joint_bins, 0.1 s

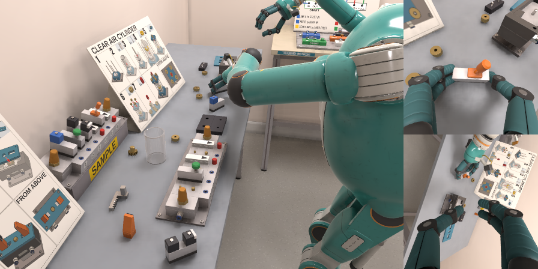R joints 17 67 25 116 92 -78 -21, 455 -355 1074, 59 48 -65, 41 51 75, 26, tips 0 -22 145, 12 21 147, -12 21 147. L joints 81 8 -70 72 -150 59 -32, 556 -202 873, 61 -38 -70, -53 -85 -1, 56, tips 0 37 145, 12 -36 146, -12 -36 146. Torso joints 472. Base. Camera 60 968 1438, 38 -76 -53, -90 -45 0

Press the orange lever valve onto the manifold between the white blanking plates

128 128 128 128 128 128 128 52 128 128 128 128 128 128 128 128 128 129 129 129 131 129 130 128 83 128 128 128 128 128 128 128 128 128 128 128 128 128
